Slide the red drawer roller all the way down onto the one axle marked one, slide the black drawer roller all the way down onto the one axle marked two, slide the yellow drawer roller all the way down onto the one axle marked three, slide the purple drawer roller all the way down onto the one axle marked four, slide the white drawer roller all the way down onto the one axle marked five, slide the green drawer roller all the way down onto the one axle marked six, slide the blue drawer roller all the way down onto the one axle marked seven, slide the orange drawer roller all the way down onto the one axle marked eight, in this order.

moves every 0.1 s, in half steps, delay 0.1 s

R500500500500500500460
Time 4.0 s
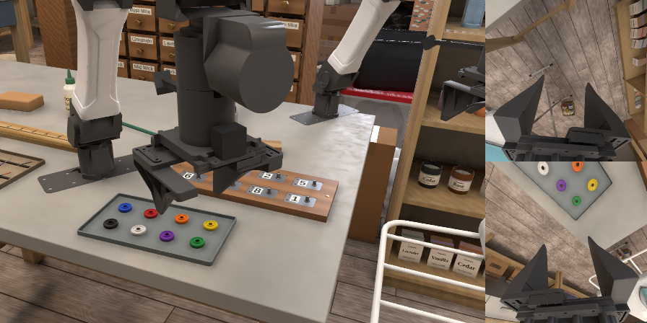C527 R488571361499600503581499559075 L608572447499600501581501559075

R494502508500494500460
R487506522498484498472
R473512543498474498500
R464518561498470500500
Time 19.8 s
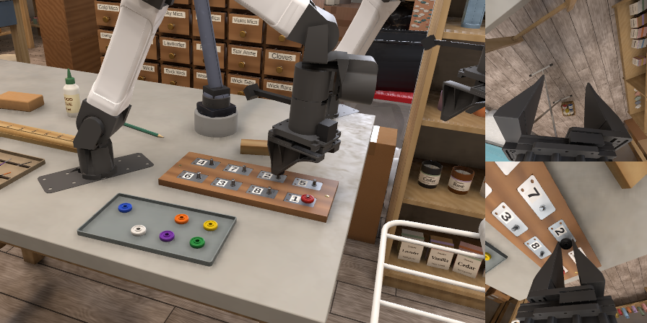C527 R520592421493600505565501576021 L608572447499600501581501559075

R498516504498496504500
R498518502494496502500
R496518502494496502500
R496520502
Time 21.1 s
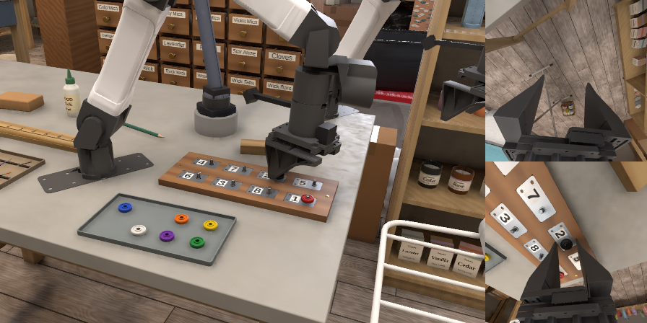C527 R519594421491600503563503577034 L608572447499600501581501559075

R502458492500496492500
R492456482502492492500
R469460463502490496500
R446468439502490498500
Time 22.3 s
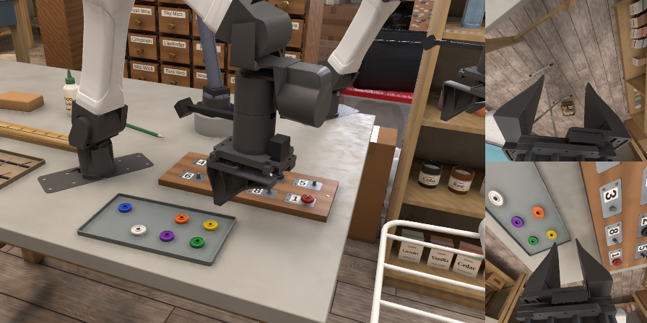C527 R496589389495600504550499587034 L608572447499600501581501559075

R476536481
R488530494
R494524502502498502500
R496516504
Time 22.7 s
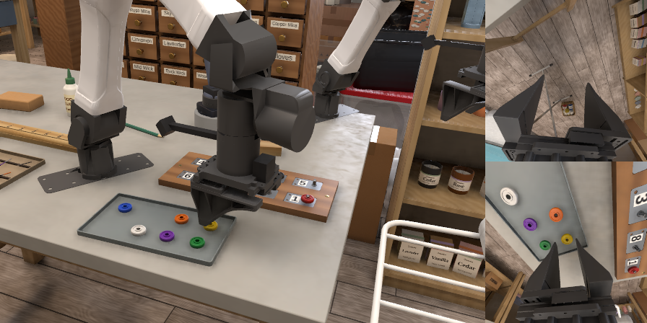C527 R492594385495600504547498588034 L608572447499600501581501559075

hold
hold
R498516504502504502500
R500522504502510502500
R500522504
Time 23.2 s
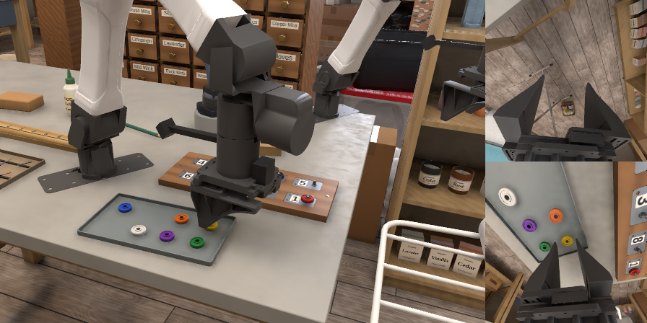C527 R492595385495600505547498588034 L608572447499600501581501559075

R498518504
R498512502500502502500
hold
R496508502
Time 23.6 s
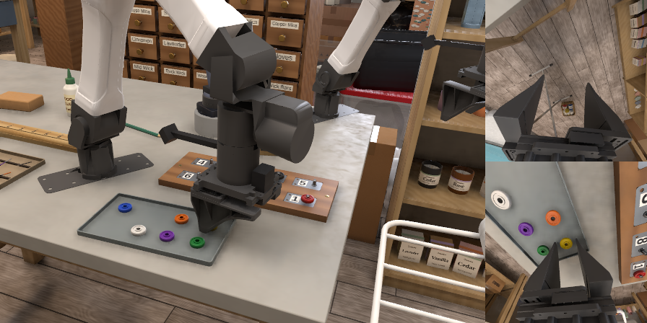C527 R492597385495600504550499587034 L608572447499600501581501559075

R496508502502502502500
R496508502502502502466
R500502500500500500500
R502498498
hold
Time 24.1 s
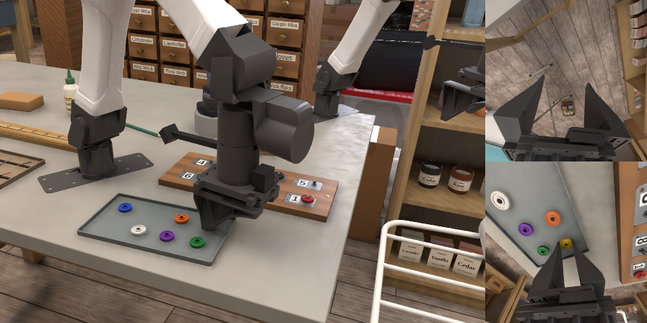C527 R492597385495600505550499586021 L608572447499600501581501559075

R502498498
R504498498498500498500
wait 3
R504480496496506498500
R506462498494512498500
R510448512492516496500
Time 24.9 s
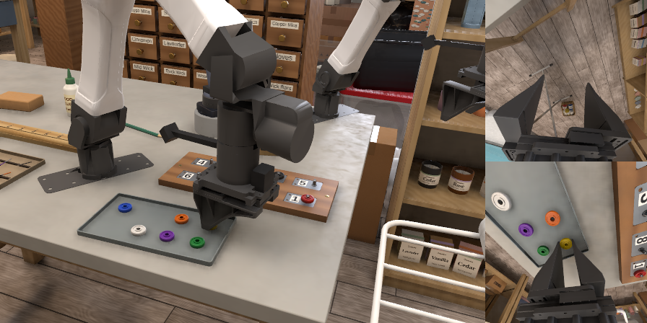C527 R492596386495600504552499585021 L608572447499600501581501559075

R513444528494520496500
R513450558496522498500
R514462580496522502500
R520474592496522500500
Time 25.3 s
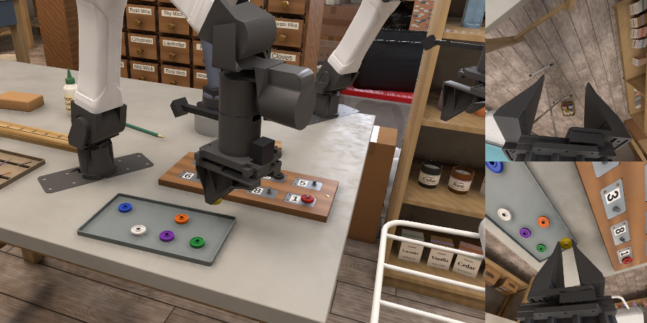C527 R494588393495600503563501578021 L608572447499600501581501559075

R520486594496522500500
R520500580496522500500
R518510564496522500500
R509522544496520502500
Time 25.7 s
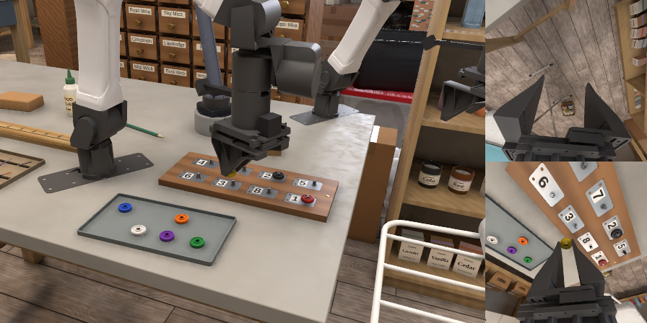C527 R499587408496600501573502569021 L608572447499600501581501559075

R503528530498516504500
R498526516498510504500
R498522506
R500512502500502502500
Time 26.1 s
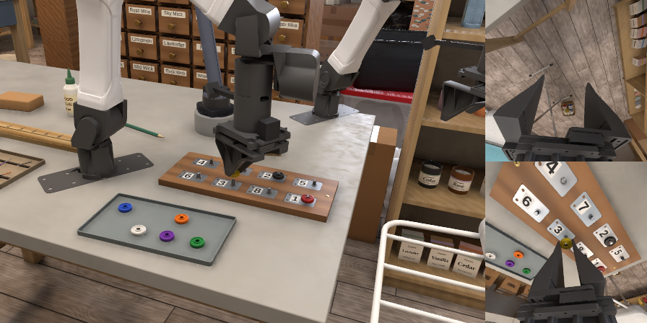C527 R500590413496600501579503562021 L608572447499600501581501559075

R502502500
R502500500500500500500
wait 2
R502502498498506502500
R502506496496512504500
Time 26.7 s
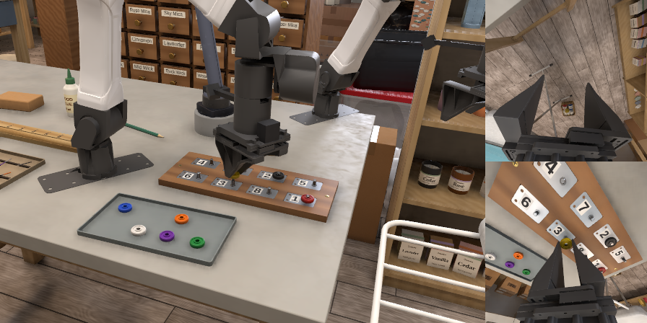C527 R500591413495600501579503561021 L608572447499600501581501559075

R502508498496512506500
R500510500498506506500
R498510498500502506500
R498510500
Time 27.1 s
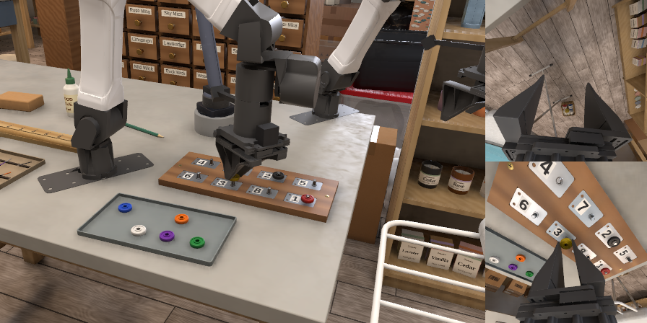C527 R500592413493600500582506557021 L608572447499600501581501559075

R498510500500500504500
R496512500500500506500
R496518502500502506500
R498522502500502504500
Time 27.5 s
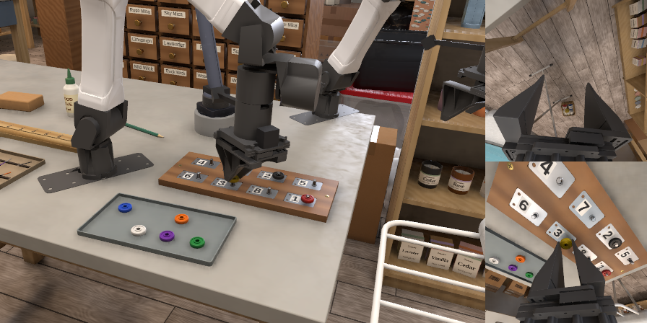C527 R499593413491600500582507557021 L608572447499600501581501559075

R498520500500502500500
R496518500
hold
hold
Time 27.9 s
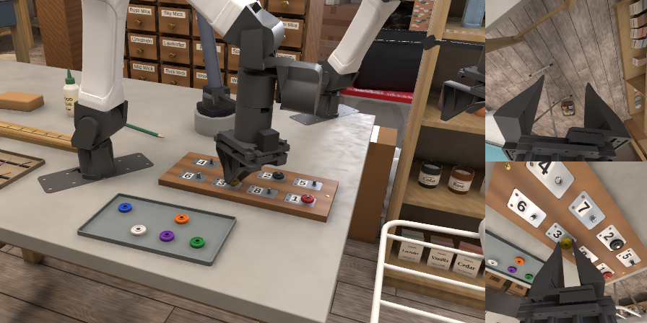C527 R500594413492600500582507556021 L608572447499600501581501559075

R498510502502500496500
R502502502506500492500
R502502502508500490500
R504504502508500490500
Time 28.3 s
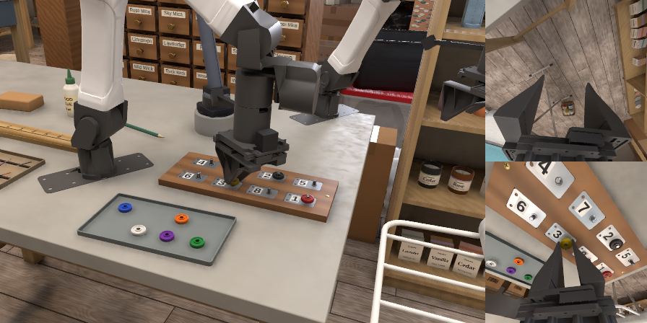C527 R500594413494600502582504556021 L608572447499600501581501559075

hold
hold
hold
R502494502500500496513
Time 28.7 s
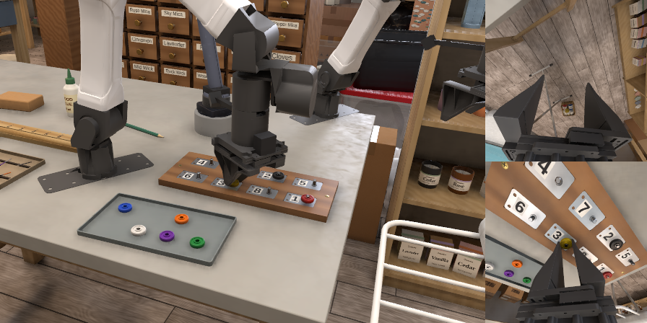C527 R500594413496600504583501556021 L608572447499600501581501559075

R502490502500500498500
R504488502500500498500
R506482500500500496500
R508476498
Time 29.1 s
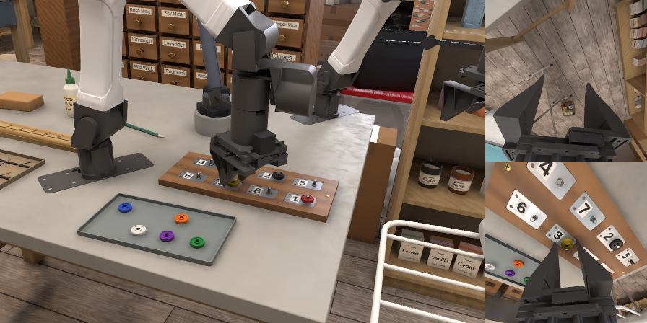C527 R499594414495600504582502557034 L608572447499600501581501559075

R508470498
R502466492500490494500
R494462482502482494500
R481464460500476496500
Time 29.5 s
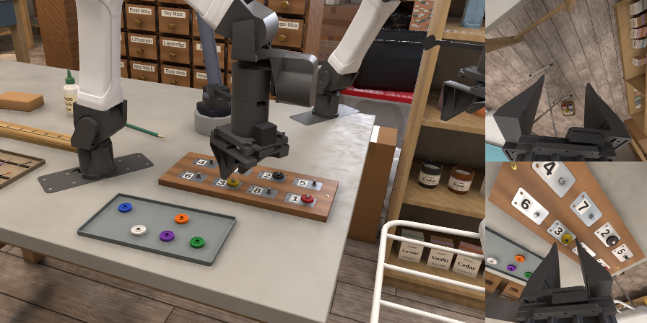C527 R499590413496600504580501560034 L608572447499600501581501559075

R470468441498476496500
R458476425498476496500
R452482417500474498500
R448494411500474498500
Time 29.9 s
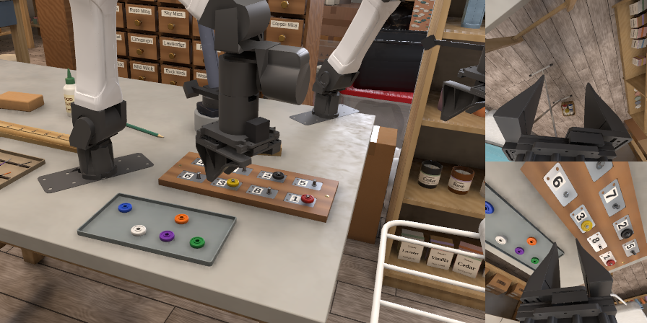C527 R492586402496600504570500571034 L608572447499600501581501559075

R448504409502474500500
R446516411502476500500
R444526417502474500500
R452534439502474500500
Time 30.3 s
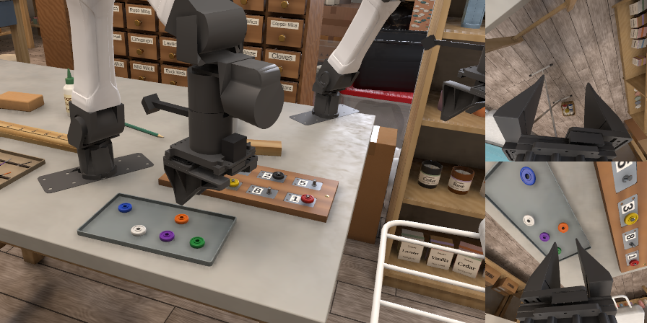C527 R483587386496600505558498582034 L608572447499600501581501559075

R463540463504476504500
R474540485504484506500
R486532494504492504500
R494520498
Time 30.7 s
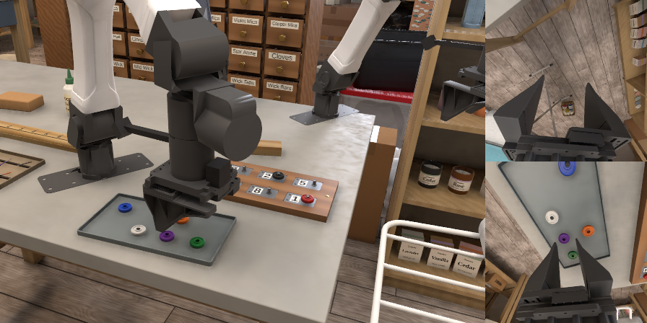C527 R477593379495600506547497588034 L608572447499600501581501559075

hold
R494508500
hold
R496508500
R496514500
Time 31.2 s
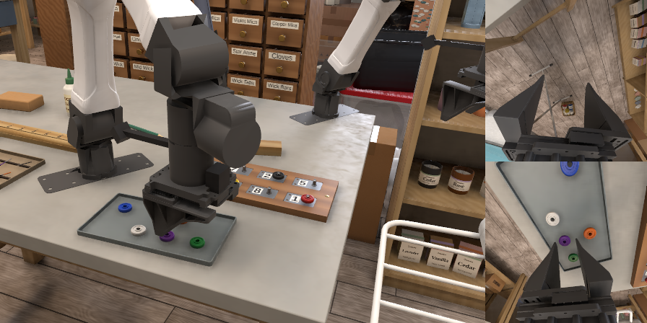C527 R477594379495600506546497589034 L608572447499600501581501559075

R494520498502500500500
R496522498
R496520498
hold
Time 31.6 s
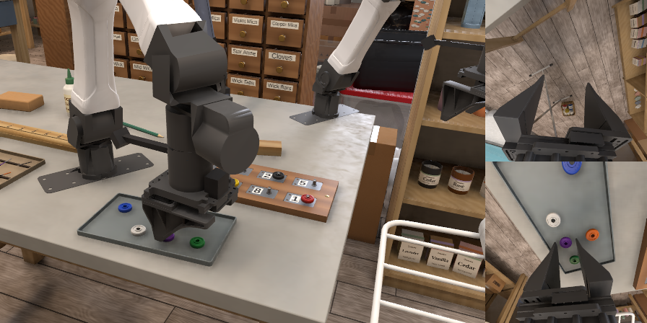C527 R477596379496600506546497589034 L608572447499600501581501559075

R496510502
R498508502502500500500
hold
R496506502502500500466
R498502502
R502498500500500500500
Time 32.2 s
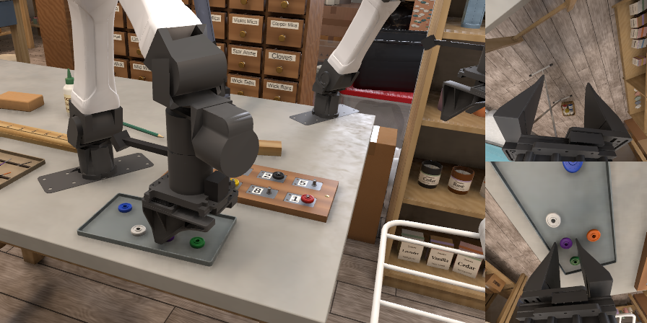C527 R477597378496600506546497589027 L608572447499600501581501559075

R502496500
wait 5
R508480502498502498500
R512464510498504496500
R511456530498504496500
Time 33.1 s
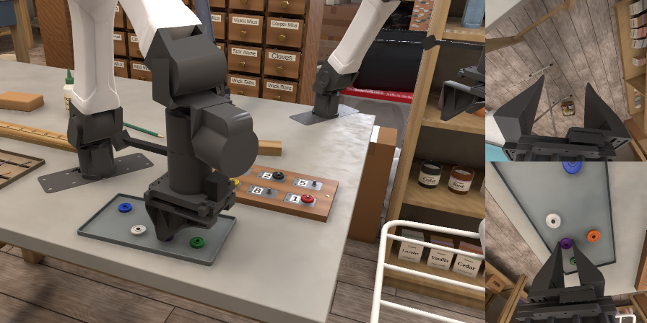C527 R477597379495600506546497589021 L608572447499600501581501559075

R509456554500504498500
R516460578500504498500
R518466596500506500500
R517474610500506500500
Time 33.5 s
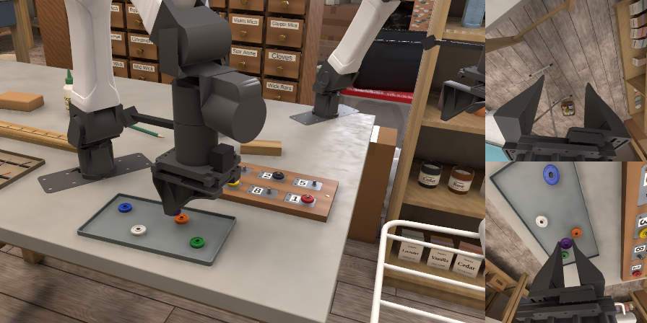C527 R480589387497600505549497587021 L608572447499600501581501559075

R517482618500506500500
R515488618500506500500
R517492612500508502500
R521498606500508500500
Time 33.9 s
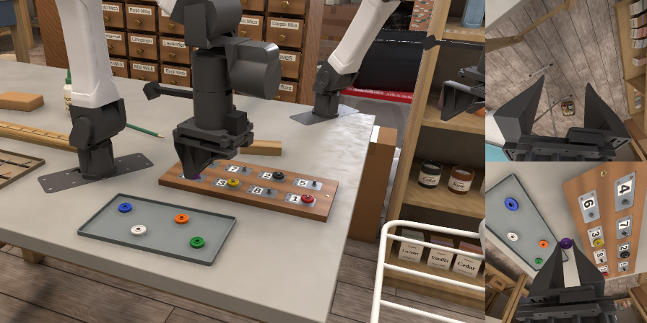C527 R484586407498600504551498586021 L608572447499600501581501559075

R524504597500506498500
R518514586500506500500
R514524572500506504500
R505528552498506506500
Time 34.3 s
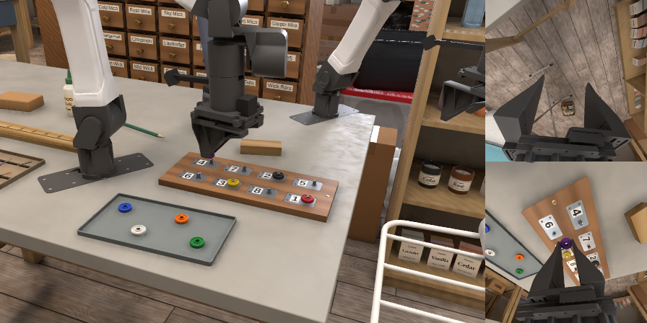C527 R489586424499600503554498584021 L608572447499600501581501559075

R501528534
R498522518498504502500
R498516508
R498506502500500500500
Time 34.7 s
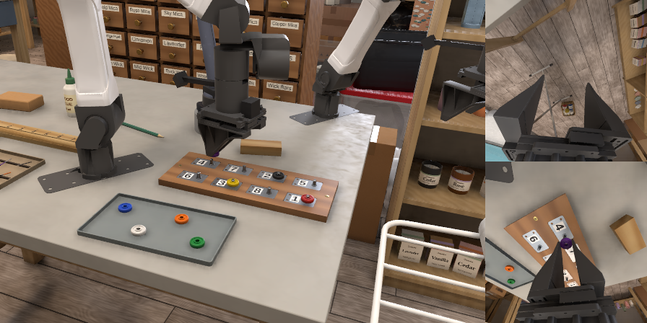C527 R490590432498600503557499582021 L608572447499600501581501559075

R500500500500500500500
R500498498
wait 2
R498502500502486500500
R496504500506476502500
R496508500506480504500
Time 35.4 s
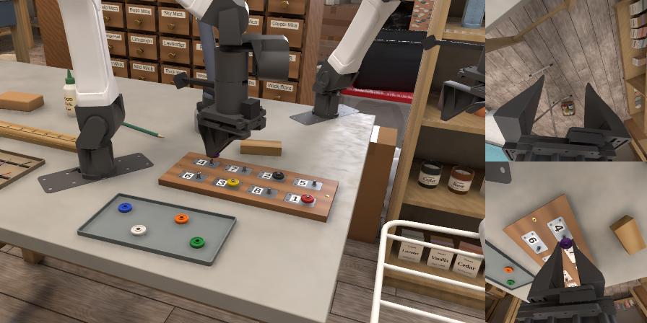C527 R490590432498600503555498583021 L608572447499600501581501559075

R496510502504490506500
R498510502502496506500
R498510502502498506500
R498510500502500506500
